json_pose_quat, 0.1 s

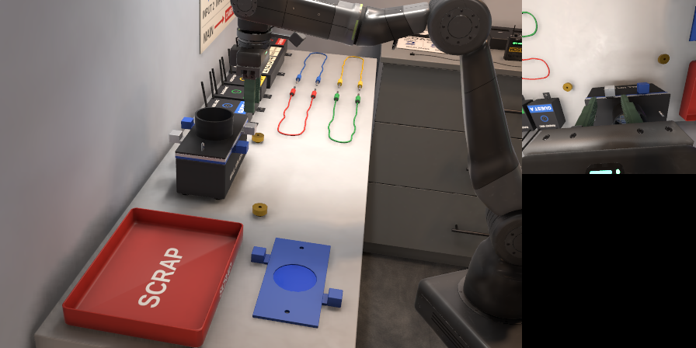R 409 442 1010, 0 -1 -100, -86 51 -1, 44. Base. Camera -682 848 1483, 81 -32 -48, -35 -94 5
{"arm": {"position": [0.409, 0.442, 1.010], "rotation": [0.000, -0.494, 0.869, -0.003], "gripper": 0.044}, "base": [0.000, 0.000, 0.000]}

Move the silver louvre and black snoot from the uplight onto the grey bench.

{"arm": {"position": [0.407, 0.443, 1.010], "rotation": [-0.002, -0.494, 0.870, -0.002]}}
